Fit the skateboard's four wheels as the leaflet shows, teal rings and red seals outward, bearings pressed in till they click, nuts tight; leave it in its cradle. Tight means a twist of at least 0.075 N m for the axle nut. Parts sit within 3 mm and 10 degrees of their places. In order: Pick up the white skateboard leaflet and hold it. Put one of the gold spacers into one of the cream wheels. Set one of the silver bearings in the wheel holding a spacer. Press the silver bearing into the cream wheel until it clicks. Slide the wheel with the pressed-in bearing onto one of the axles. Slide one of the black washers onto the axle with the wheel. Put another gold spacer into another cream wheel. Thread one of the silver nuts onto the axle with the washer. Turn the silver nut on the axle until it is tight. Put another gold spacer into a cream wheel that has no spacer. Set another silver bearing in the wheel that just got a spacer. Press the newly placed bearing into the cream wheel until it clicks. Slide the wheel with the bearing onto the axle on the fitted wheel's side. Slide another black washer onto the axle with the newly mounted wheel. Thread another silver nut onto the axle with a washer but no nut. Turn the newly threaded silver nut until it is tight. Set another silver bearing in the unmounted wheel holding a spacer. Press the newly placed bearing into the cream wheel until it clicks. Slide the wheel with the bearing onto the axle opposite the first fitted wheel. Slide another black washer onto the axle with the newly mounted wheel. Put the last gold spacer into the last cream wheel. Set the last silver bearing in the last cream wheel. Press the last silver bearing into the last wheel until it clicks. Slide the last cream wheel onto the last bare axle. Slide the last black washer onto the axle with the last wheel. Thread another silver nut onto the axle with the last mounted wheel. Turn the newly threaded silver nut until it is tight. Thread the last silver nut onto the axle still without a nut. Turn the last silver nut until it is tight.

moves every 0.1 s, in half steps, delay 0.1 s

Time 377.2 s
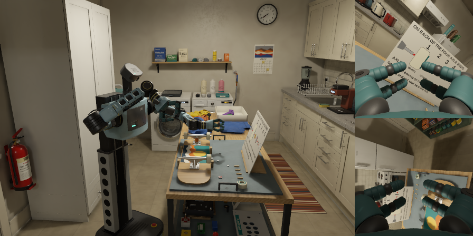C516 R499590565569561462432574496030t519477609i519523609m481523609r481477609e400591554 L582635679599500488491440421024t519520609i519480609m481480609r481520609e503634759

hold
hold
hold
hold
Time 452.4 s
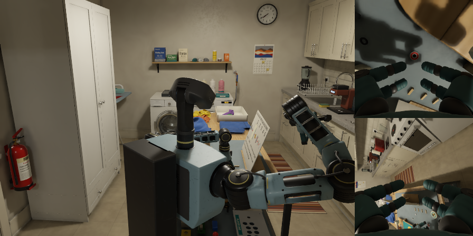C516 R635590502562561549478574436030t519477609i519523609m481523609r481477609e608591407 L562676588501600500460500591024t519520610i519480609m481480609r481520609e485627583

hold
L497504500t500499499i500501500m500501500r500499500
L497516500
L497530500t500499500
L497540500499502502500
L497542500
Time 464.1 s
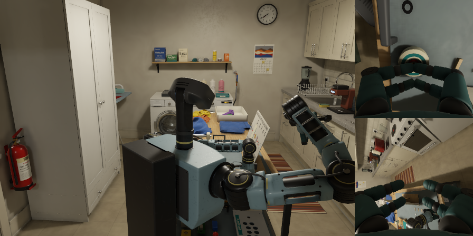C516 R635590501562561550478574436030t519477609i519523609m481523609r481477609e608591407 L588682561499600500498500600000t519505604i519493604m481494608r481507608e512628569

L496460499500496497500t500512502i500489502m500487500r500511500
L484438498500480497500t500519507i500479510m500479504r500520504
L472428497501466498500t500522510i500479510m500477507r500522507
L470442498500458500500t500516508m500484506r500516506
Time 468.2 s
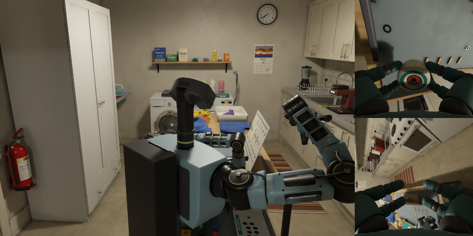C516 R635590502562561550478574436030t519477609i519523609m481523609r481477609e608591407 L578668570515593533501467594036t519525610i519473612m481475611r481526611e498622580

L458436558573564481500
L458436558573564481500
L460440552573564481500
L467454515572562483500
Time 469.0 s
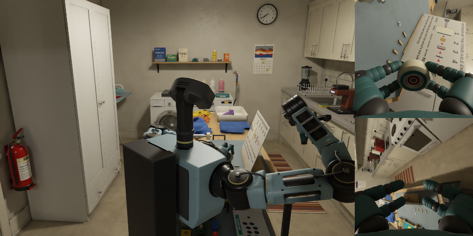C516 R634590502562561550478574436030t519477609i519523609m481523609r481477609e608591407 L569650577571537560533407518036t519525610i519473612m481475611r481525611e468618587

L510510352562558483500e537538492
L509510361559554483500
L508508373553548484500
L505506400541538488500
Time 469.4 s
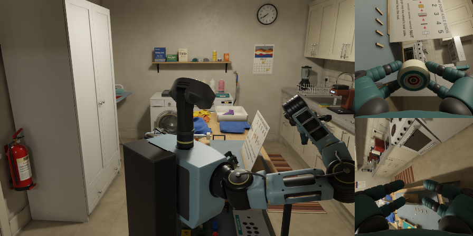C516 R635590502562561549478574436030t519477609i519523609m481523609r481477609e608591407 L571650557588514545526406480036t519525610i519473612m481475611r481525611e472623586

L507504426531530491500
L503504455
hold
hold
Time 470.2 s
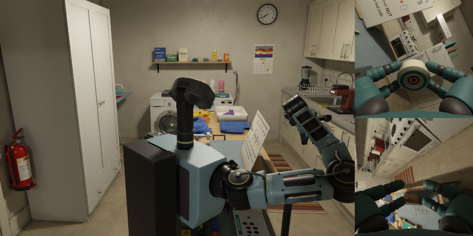C516 R635590502562561549478574436030t519477609i519523609m481523609r481477609e608591407 L572651542596500528513411456036t519525610i519473612m481475611r481525611e477626585

hold
B498502499
Lt500493497i500515492 B494506498
B487513495
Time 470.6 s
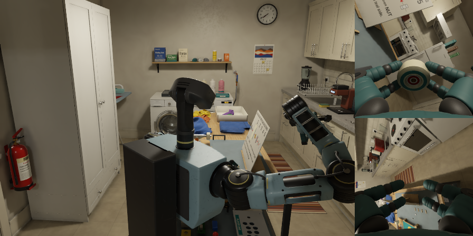C516 R635590502562561549478574436030t519477609i519523609m481523609r481477609e607591407 L572651541596501528513411456036t519525610i519473612m481475611r481525611e477626585

B480520493
L490496500 B473527490
B467533488
B462539486
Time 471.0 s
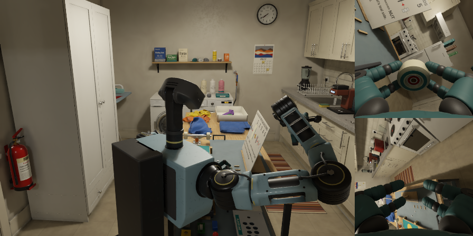C516 R623590500563561548477574437030t519477609i519523609m481523609r481477609e596591406 L561651541597500525512411455036t519525610i519473612m481475611r481525611e468626586

B458544484
B455548483
B452550482
B450552481
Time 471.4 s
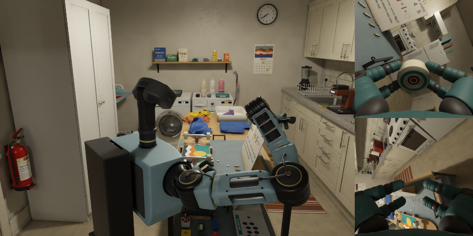C516 R599590497565561545474574438030t519477609i519523609m481523609r481477609e569591405 L540651541598500521510411455036t519525610i519473612m481475611r481525611e450626590

B449553481
B450552481
B451550482
B453548482
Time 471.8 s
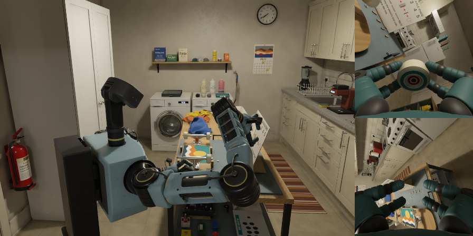C516 R571590496567561541471574439030t519477609i519523609m481523609r481477609e537591405 L514651543599500516507411455036t519525610i519473612m481475611r481525611e428626597

B457545484
B461540486
B466535488
B472529489
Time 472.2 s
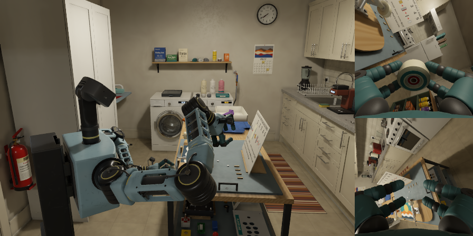C516 R548590496569561538468574441030t519477609i519523609m481523609r481477609e508591406 L493651545599500511505411454036t519525610i519473612m481475611r481525611e408626603

B479522491
B485515494
B492508497
B498506498
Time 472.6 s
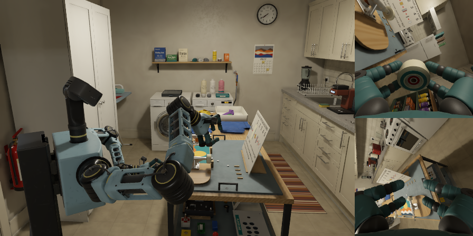C516 R537590496570561537467574441030t519477609i519523609m481523609r481477609e493591408 L483651547600500509504411454036t519525610i519473612m481475611r481525611e398626607

B501511497
B502521493
B503533489
B504543485
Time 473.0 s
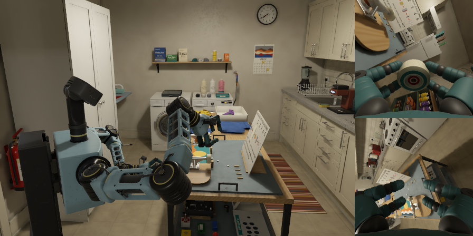C516 R536590498570561536465574442030t519477609i519523609m481523609r481477609e490591411 L483651550600501508504411454036t519525610i519473612m481475611r481525611e397626611

B504553482
B505559480
B506565478
B507568476
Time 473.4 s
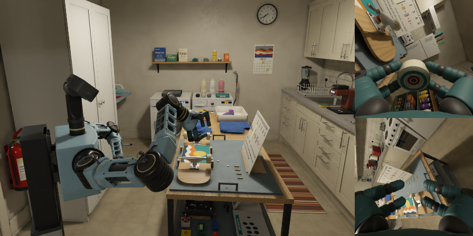C516 R527590512572561532463574444030t519477609i519523609m481523609r481477609e479591425 L477651566600500502501411454036t519525610i519473612m481475611r481525611e395626629

B506570476
B506569476
B506567477
B506562478
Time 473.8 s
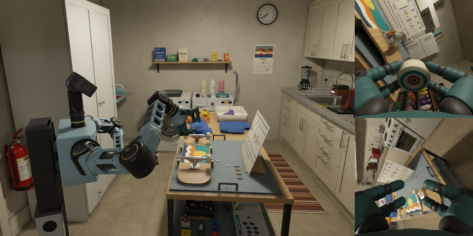C516 R517590531575561526458574447030t519477609i519523609m481523609r481477609e460591450 L471651589600500495498411454036t519525610i519473612m481475611r481525611e395626661

B505556481
B504548484
Lt500493498i500515491m500512495 B503539487
B503529490
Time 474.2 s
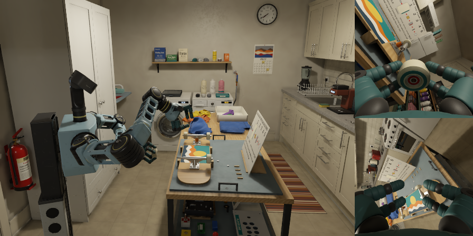C516 R512590544576561523456574448030t519477609i519523609m481523609r481477609e453591463 L469651603600500490496411454036t519525610i519473612m481475611r481525611e396626676

B502518494
hold
hold
hold
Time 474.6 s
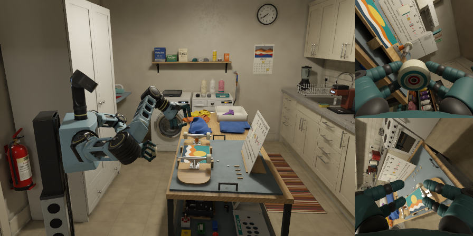C516 R510590548576561522455574449030t519477609i519523609m481523609r481477609e449591470 L468651608599500489495411454036t519526611i519474612m481475611r481526612e397626684

hold
hold
hold
hold
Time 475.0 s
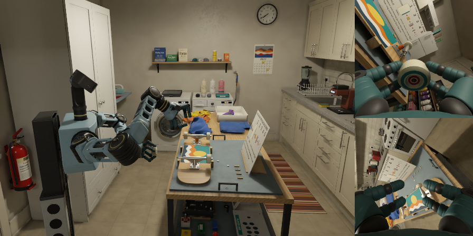C516 R510590547576561522455574449030t519477609i519523609m481523609r481477609e449591470 L468651607599500489495411454036t519526611i519474612m481475611r481526612e396626684

hold
L507506497513500499500
L520514497527500497500
L535524496546500494500
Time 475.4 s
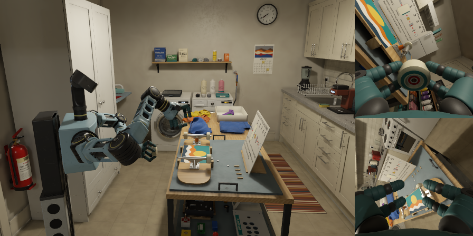C516 R510590547576561522455574449030t519477609i519523609m481523609r481477609e449591470 L469652607599501489495413452036t519526611i519474612m481475611r481526612e397626684

L546532494559500493500
L553536491567500492500
L551536490567500492500
L542530493556500494500
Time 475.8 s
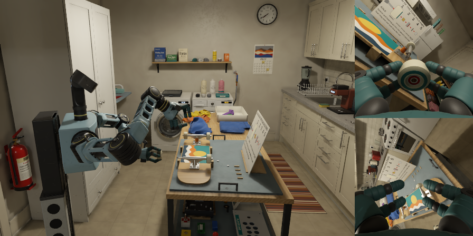C516 R511590547576561522455574449030t519477609i519523609m481523609r481477609e449591470 L478658606599499489491437423036t519526611i519474611m481475611r481526612e404626679

L531522495544500497500e532488479
L517512497526500499500
L507504500513500499500
hold
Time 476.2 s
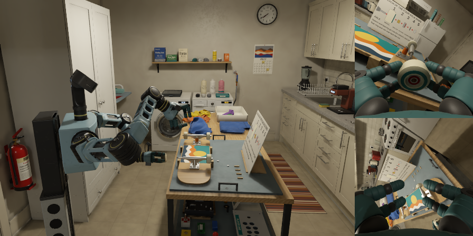C516 R510590547576561522455574449030t519477609i519523609m481523609r481477609e449591470 L482661605599500489490453413036t519526611i519474611m481475611r481526612e408625676

hold
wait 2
L513498502
L529498504
L550498506
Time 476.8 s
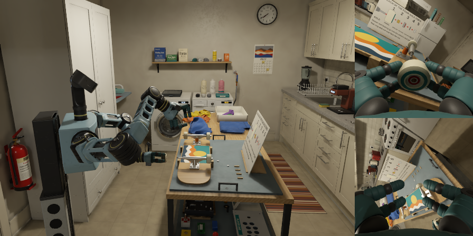C516 R510590547576561522455574449030t519477609i519523609m481523609r481477609e449591470 L483661605599500489490453412036t519526611i519474611m481475611r481526612e409625676

L560498506
L558498505
L546498501
L527498500
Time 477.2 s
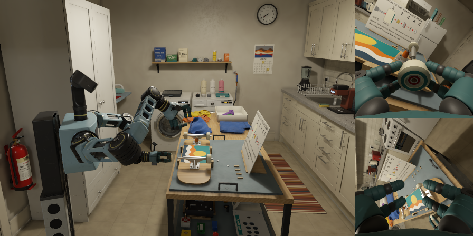C516 R511590547576561522455574449030t519477609i519523609m481523609r481477609e449591470 L493661606599499489490453412036t519526611i519474611m481475611r481526612e411624673

L511498498
hold
hold
hold
L500500500
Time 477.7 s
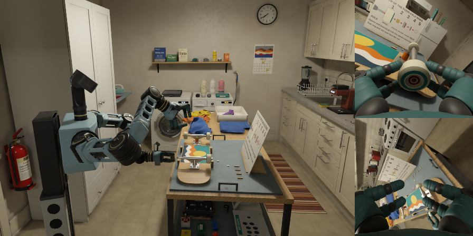C516 R510590547576561522455574449030t519477609i519523609m481523609r481477609e449591469 L495661606599500489490453412036t519526611i519474611m481475611r481526612e412624673

L503500500
L506500499500498503500
L507498500
L507498500
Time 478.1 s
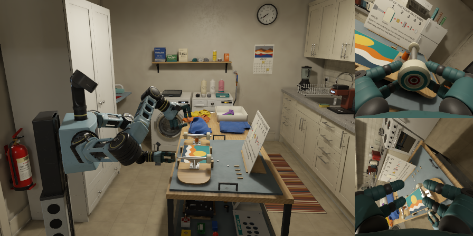C516 R510590547576561522455574449030t519477609i519523609m481523609r481477609e449591469 L496661606599501489491453412036t519526611i519474611m481475611r481526612e413624672

L507498500500500500500
L507498497
L507498497
L508498499
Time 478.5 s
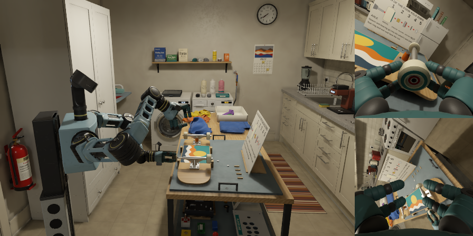C516 R510590547576561522455574449030t519477609i519523609m481523609r481477609e449591469 L498661606599501489491453412036t519526611i519474611m481475611r481526612e413624672

L510498500
L510498500
L510498500t500492497i500514493r500486493
L511498498
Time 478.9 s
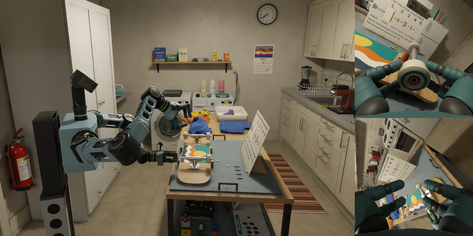C516 R511590547576561522455574449030t519477609i519523609m481523609r481477609e449591469 L500661605599501489491453412036t519526611i519474611m481475611r481526612e414624671

L513498499
L513498499
L513498499
L513498499
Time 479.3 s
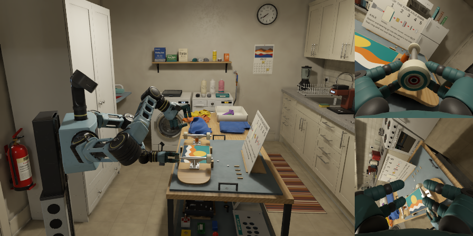C516 R510590547576561522455574449030t519477609i519523609m481523609r481477609e449591469 L502661605599501489491453412036t519526611i519474612m481475611r481526612e415624670

L513498499
L513498499
L510498500
L510498500
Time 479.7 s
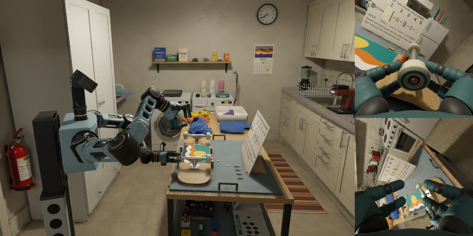C516 R510590547576561522455574449030t519477609i519523609m481523609r481477609e449591469 L505661605599501489491453412036t519526611i519474612m481475611r481526612e416624669

L510498500
L508498499
L507498500
hold
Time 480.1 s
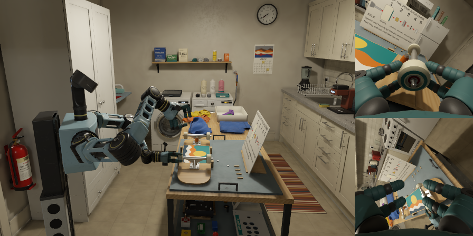C516 R510590547576561522455574449030t519477609i519523609m481523609r481477609e449591469 L506661605599501489491453412036t519526611i519474612m481475611r481526612e416624668

hold
hold
hold
hold
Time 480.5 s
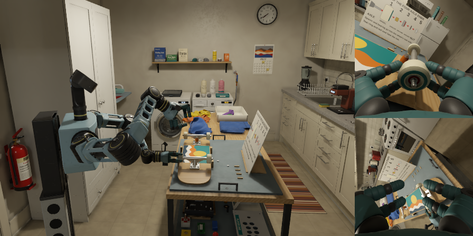C516 R510590547576561522455574449030t519477609i519523609m481523609r481477609e449591470 L507661605599501489491453412036t519526611i519474612m481475611r481526612e416624668

hold
L499500502t500494498i500511495m500508497r500489495
Lt500498499i500504498m500503499r500496498
L497500500t500501501i500499501m500499501r500501501
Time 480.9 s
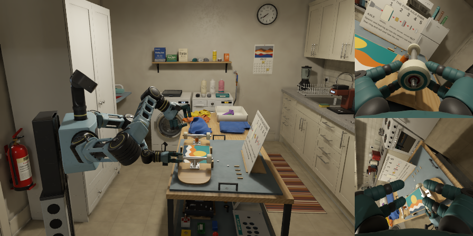C516 R510590547576561522455574449030t519477609i519523609m481523609r481477609e449591470 L507661605599501489491453412036t519526611i519473612m481475611r481526612e416624668

Lt500502502i500497503m500498502r500503503
Lt500505505i500494506m500495505r500506506
L497498500t500507506i500493506m500493506r500508506
L487498501t500507505i500496503m500492505r500506504
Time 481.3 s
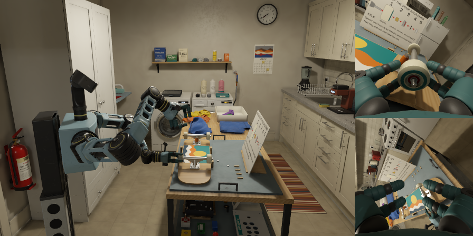C516 R511590547576561522455574449030t519477609i519523609m481523609r481477609e449591470 L507661605599501489491453412047t519531616i519468617m481470615r481532616e416624668

L473498503t500503502m500496502r500502501
L456498506i500500499r500500499e488494516
L446498506t500499499m500500499
L449498505
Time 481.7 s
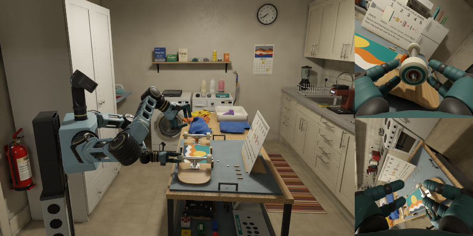C516 R510590547576561522455574449030t519477609i519523609m481523609r481477609e449591469 L501661605599501489491453412052t519534617i519466617m481466617r481534617e415624670

L458498504
L473498503
hold
hold
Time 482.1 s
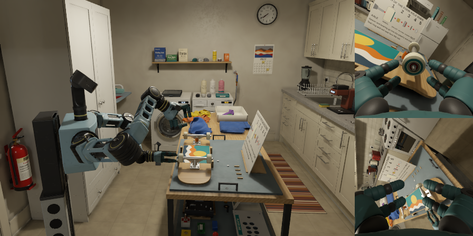C516 R510590547576561522455574449030t519477609i519523609m481523609r481477609e449591470 L496661606599501489491453412051t519533617i519466617m481466617r481534617e413624672

hold
L496496512493492507500t500494495i500507495m500507495r500493495
L493494527484482516500t500490492i500511492m500511492r500490492
L490488547472470525500t500490493r500490493
L488484565464458533500t500492496i500509495m500508495r500492495
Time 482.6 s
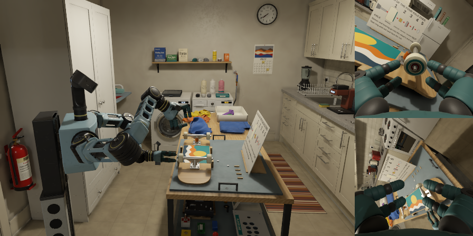C516 R511590547576561522455574449030t519477609i519523609m481523609r481477609e449591470 L496661608600505495498449414037t519526611i519473612m481473612r481527612e411623674

L486480581454450540500t500500499i500501499m500501499r500499499
L484480590449442547500t500495497i500506496m500507496r500493496
L485478595445440549500t500498499i500502499m500503499r500497499
L485478595445438552500t500494498i500507497m500507497r500493497
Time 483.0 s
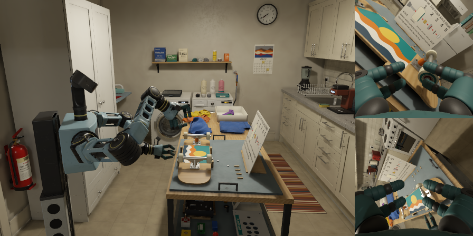C516 R510590547576561522455574449030t519477609i519523609m481523609r481477609e449591470 L494659620596525515528434430029t519523609i519478609m481478609r481523609e409621677

L484478597445438552500t500501501i500499501m500499501r500501501
L484476597445438552500t500501502i500499502m500499502r500501502
L485476593447440550500t500502502i500498502m500498502r500502502
L486478591448442549500
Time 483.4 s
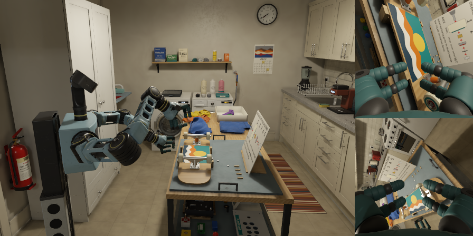C516 R510590547576561522455574449030t519477609i519523609m481523609r481477609e449591470 L492656636575558532566432467023t519520608i519481608m481481608r481519608e405616680

L488478588450446545500e496474505
L488480585451446544500e502474501
L489480583454448540500
L489482581456450540500
